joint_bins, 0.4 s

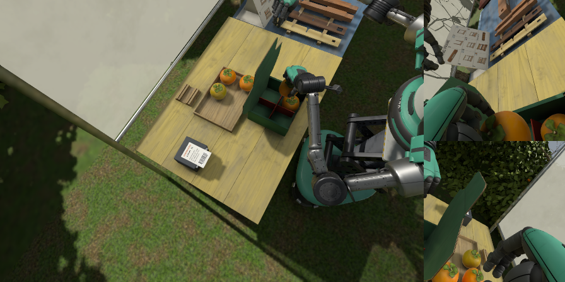R joints 63 50 -26 78 104 -76 -46, 596 -264 1077, 21 36 -91, 45 79 42, 9, tips 15 35 124, 24 59 126, 6 59 126, -10 40 66, -21 39 59. L joints 71 30 -56 108 73 -72 -17, 480 -35 999, 21 -4 -98, -16 98 -7, 46, tips 15 -4 125, 15 -86 126, 6 -45 63, -10 -43 55, -22 -42 51. Torso joints 241. Base. Camera 544 533 1809, 19 -28 -94, -94 -33 -10

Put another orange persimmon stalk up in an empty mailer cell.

127 129 128 130 128 128 129 23 128 128 128 128 128 128 128 128 128 128 128 128 128 128 128 128 128 128 129 128 128 129 82 128 128 128 128 128 128 128 128 128 128 128 128 128 128 128 128 140 80 165
